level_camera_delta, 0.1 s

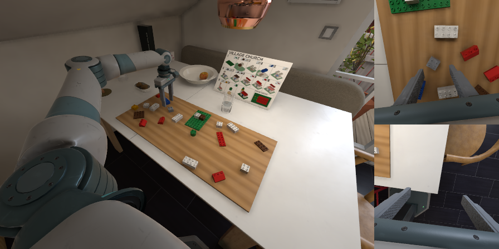R 471 245 11, 0 100 0, 78 0 -62, 128. L -119 493 726, 0 100 0, -51 0 -86, 64. Base. Head 38 43. Camera 576, 0 69 73, 100 0 0

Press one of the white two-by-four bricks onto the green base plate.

R500500500 L434504524500498501500 B500500500
